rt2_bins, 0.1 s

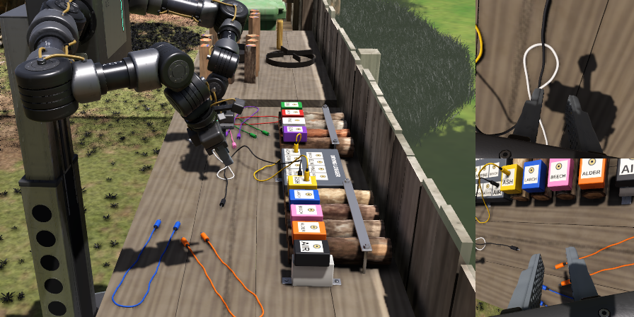R 477 -402 1143, 33 41 -85, 33 -89 -31, 27. L 405 98 942, 0 0 -100, -100 -4 0, 27. Base. Camera 589 -1634 1701, -6 91 -42, 100 7 0

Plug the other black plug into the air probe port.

0 128 128 128 128 128 128 193 128 127 125 128 128 128 221 128 128 128
